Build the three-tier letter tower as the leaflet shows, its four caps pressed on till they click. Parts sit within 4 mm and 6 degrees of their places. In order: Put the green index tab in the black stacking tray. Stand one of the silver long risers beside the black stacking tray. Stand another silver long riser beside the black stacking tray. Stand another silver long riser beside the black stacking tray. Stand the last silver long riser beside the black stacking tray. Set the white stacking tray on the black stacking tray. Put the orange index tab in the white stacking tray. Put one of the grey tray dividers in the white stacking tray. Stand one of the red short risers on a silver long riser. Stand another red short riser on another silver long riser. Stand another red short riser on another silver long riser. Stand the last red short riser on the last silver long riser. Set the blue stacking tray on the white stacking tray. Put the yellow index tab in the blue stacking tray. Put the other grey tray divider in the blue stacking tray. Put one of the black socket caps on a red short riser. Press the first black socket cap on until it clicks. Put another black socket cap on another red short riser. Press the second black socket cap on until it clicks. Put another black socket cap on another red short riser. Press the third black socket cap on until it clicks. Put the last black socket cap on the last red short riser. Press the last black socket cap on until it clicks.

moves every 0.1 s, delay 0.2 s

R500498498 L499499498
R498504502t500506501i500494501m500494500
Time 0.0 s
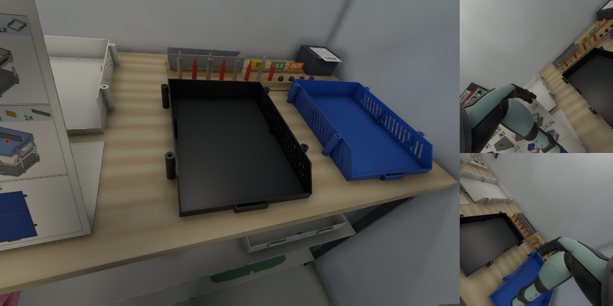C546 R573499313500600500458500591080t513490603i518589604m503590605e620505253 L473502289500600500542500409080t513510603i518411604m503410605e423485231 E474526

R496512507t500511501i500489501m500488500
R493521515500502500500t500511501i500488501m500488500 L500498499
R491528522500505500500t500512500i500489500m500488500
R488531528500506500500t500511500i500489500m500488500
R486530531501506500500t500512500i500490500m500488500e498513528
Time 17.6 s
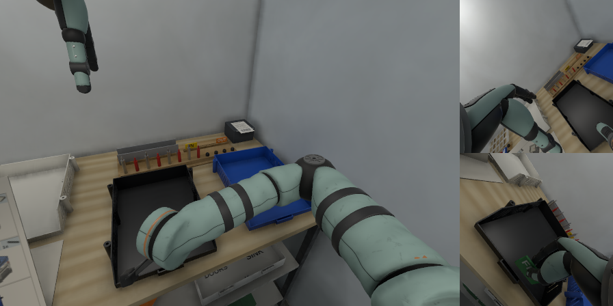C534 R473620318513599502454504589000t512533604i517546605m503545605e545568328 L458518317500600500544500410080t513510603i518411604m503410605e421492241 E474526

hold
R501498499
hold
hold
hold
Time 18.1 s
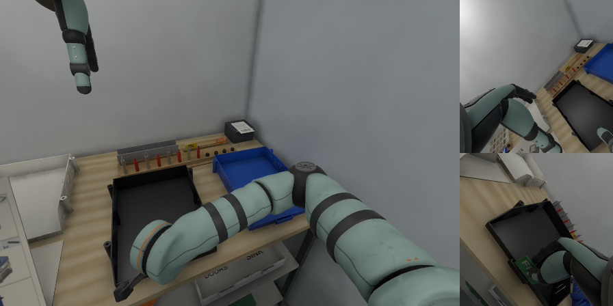C534 R473622316513599502453505588000t512533604i517546605m503545605e544569328 L458518317500600500544500410080t513510603i518411604m503410605e421492241 E474526

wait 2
R500501499504500501500
R500503500507501501500
R500503499507501501500
R501503499505500501500
R501503499503500500500
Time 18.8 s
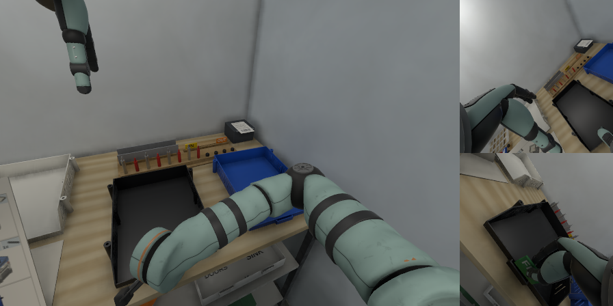C534 R472624317512599509454497589000t512533604i517546605m503545605e543570328 L458518317500600500544500410080t513510603i518411604m503410605e421492241 E474526

R500503500
R499502501
R499500502
R499500501
R499501500
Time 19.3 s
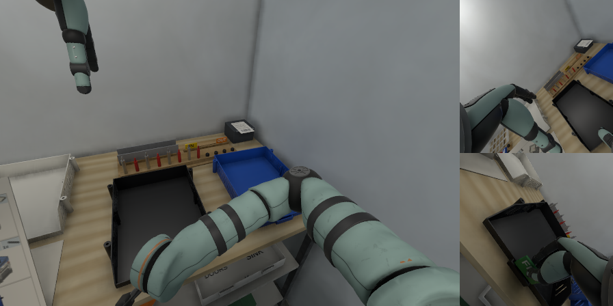C534 R472626318512599512454495589000t512533604i517546605m503545605e543572327 L458518317500600500544500410080t513510603i518411604m503410605e421492241 E474526

R498502499499500501500
R498501498498500501500
R499499498498500500500
R500499499
hold
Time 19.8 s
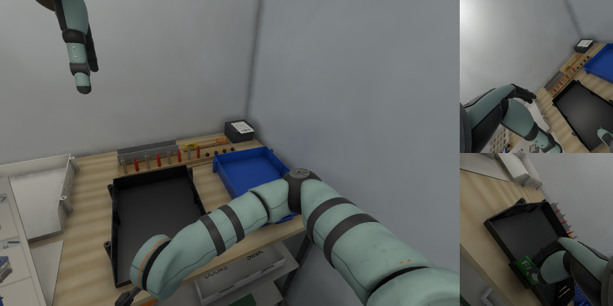C534 R471627318512599509454497589000t512533604i517546605m503545605e543573327 L458518317500600500544500410080t513510603i518411604m503410605e421492241 E474526

hold
R500498499
hold
R500499499
R501501499498499502500
R502503500495498505500
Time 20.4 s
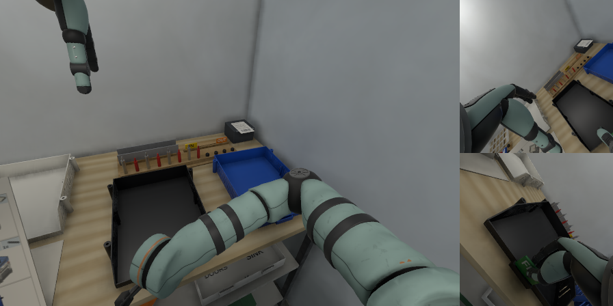C534 R471627318512599509454497589000t512533604i517546605m503545605e543573327 L458518317500600500544500410080t513510603i518411604m503410605e421492241 E474526

R503504501495498506500
R503504501496498505500
R502502500497499503500
hold
hold
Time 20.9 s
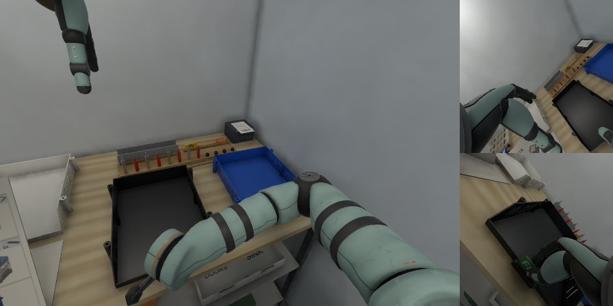C534 R472629318504600502451500587000t512533604i517546605m503545605e550575327 L458518317500600500544500410080t513510603i518411604m503410605e421492240 E474526

Rt499501500i500499500m500501500
R500497499t499500500i500499500m500501500
R500496499t500499500i500501500
R500496499m500501500
Rt500499500i500502500m500502500
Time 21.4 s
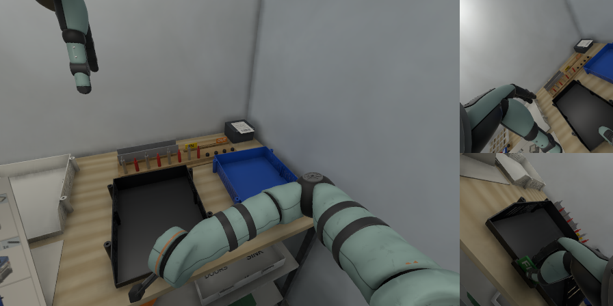C534 R472629318504600501451501587002t512531604i517547605m503546605e550575327 L458518317500600500544500410080t513510603i518411604m503410605e421492241 E474526

R500496499t500498500i500503500m500502500
R500495499t500494500i500506500m500507500
R500492499t501489500i500512500m500512500
R500486499t501490500m500511500
R502479500
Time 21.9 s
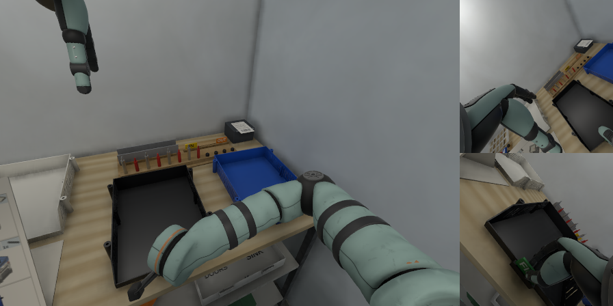C534 R472626318504600501451501587020t512523604i517556605m503556605e550574327 L458518317500600500544500410080t513510603i518411604m503410605e421492241 E474526

R508474509t500496500
R514472520501500499500
R520475527501500498500
R524478532501501498500
R525481536501501498500
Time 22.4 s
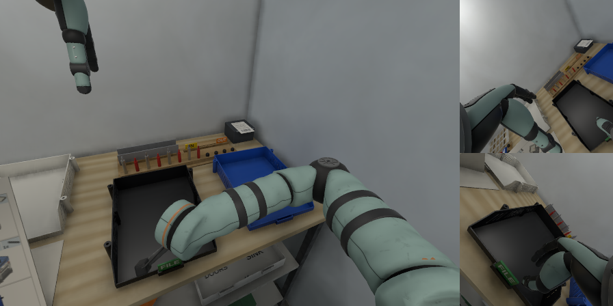C534 R478615326505600502451500587029t513518604i517560605m503560605e558565329 L458518317500600500544500410080t513510603i518411604m503410605e421492241 E474526

R525485537501500498500
R526489536502500498500
R525493534502501498500
R520496527
R513498519
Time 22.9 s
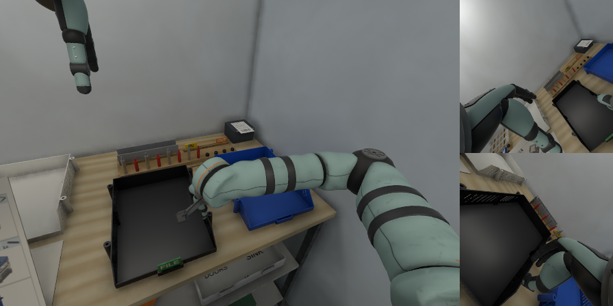C534 R491608347508600504452500588029t513518604i517560605m503560605e574559327 L458518317500600500544500410080t513510603i518411604m503410605e421492240 E474526

R507499509501500499500
hold
hold
R499498499
hold
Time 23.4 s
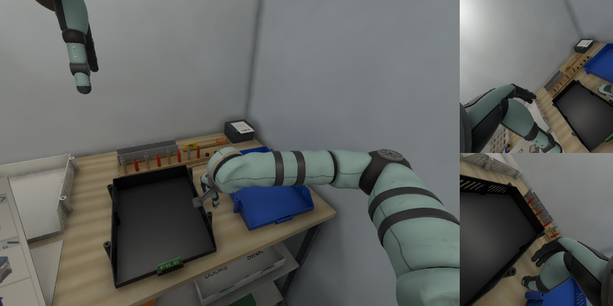C534 R495608352509599505452500588029t513518604i517560605m503560605e577558326 L458518317500600500544500410080t513510603i518411604m503410605e421492240 E474526

B504505500
B510513500
B517522500
B524531500
B531539500
B535544500
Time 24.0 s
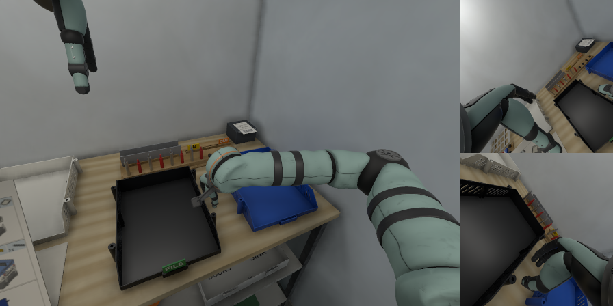C534 R494608352509599505452500588029t513518604i517560605m503560605e571559327 L457518317500600500545500410080t513510603i518411604m503410605e415492241 E474526

B538548500
B540550499
B540550499
B539549500
B536546500
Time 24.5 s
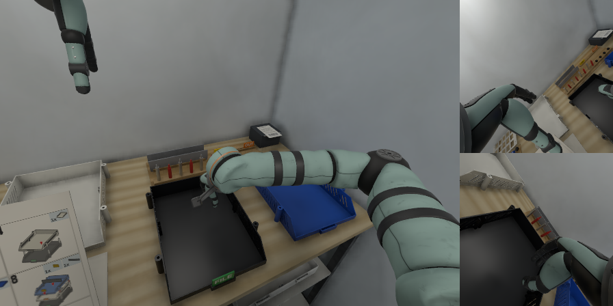C534 R495608352509599505452500588029t513518604i517560605m503560605e574558327 L458518317500600500544500410080t513510603i518411604m503410605e417492241 E474526

B532541500
B527535500
B522527500
B515518500
B507509500
